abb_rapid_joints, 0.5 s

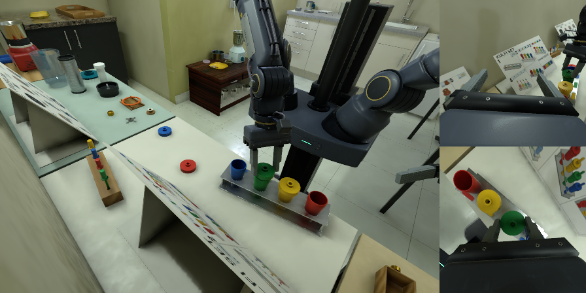R joints -18 44 15 106 -38 31 2, 438 49 923, 16 26 -95, 85 -52 0, 54. L joints 51 16 -2 120 83 76 8, 435 341 1078, 82 -57 -7, -56 -75 -35, 110. Torso joints 533. Base. Camera 830 218 1329, -58 -50 -64, -68 73 5
T_ROB_R: MoveAbsJ [-18.4,43.7,15.2,105.6,-38.3,31.4,1.8], vmax, fine, tool0;
T_ROB_R: g_MoveTo 53.6;
T_ROB_L: MoveAbsJ [50.6,16.1,-1.8,119.5,83.4,75.7,8.2], vmax, fine, tool0;
T_ROB_L: g_MoveTo 110.0;
Set_torso [533.1];
Set_base [0.0,0.0,0.0];

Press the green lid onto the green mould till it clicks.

T_ROB_R: MoveAbsJ [-19.2,46.6,12.5,106.2,-40.4,27.3,3.3], vmax, fine, tool0;
T_ROB_R: g_MoveTo 43.9;
T_ROB_L: MoveAbsJ [50.5,16.2,-1.8,119.5,83.4,75.7,8.2], vmax, fine, tool0;
